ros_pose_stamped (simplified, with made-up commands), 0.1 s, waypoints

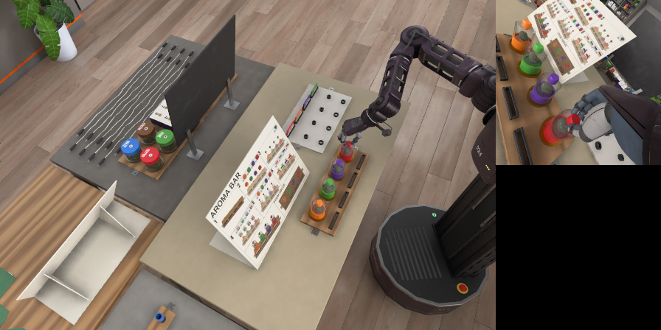R 464 -204 103, 2 1 -100, 100 -5 2, 13, tips 13 26 104, 20 52 105, 5 52 105, -8 36 47, -18 35 42. Base. Camera 798 572 1201, 3 -55 -83, -99 7 -8
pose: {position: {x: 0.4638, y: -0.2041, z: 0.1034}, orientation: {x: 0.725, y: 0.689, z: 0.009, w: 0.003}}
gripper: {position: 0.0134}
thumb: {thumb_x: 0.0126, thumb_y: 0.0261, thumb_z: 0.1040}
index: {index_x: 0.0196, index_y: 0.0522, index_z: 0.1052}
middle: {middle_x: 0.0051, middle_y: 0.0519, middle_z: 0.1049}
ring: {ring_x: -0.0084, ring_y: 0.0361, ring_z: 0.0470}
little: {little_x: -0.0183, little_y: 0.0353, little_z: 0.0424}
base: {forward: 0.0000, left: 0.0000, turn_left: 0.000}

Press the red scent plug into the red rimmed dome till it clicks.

pose: {position: {x: 0.4636, y: -0.2039, z: 0.1024}, orientation: {x: 0.725, y: 0.689, z: 0.002, w: 0.001}}
gripper: {position: 0.0178}
thumb: {thumb_x: 0.0125, thumb_y: 0.0226, thumb_z: 0.1041}
index: {index_x: 0.0196, index_y: 0.0553, index_z: 0.1052}
middle: {middle_x: 0.0051, middle_y: 0.0551, middle_z: 0.1049}
ring: {ring_x: -0.0088, ring_y: 0.0347, ring_z: 0.0478}
little: {little_x: -0.0177, little_y: 0.0344, little_z: 0.0431}
base: {forward: -0.0005, left: -0.0008, turn_left: -0.001}
